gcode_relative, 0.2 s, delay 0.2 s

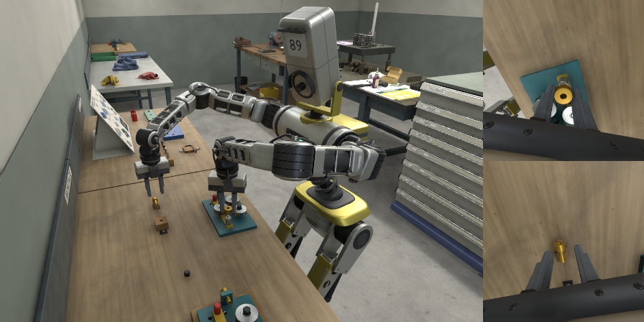R 517 -279 56, -1 1 -100, -100 7 1, 35. L 356 -16 86, 0 1 -100, 79 -61 0, 27. Base. Camera 745 778 690, -43 -78 -44, -87 49 0

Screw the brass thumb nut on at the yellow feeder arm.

T1 G91 G1 X0.4 Y-0.2 Z0.8
T2 G91 G1 X0.0 Y0.0 Z0.0 A0.0 B0.0 C0.0 S16.9
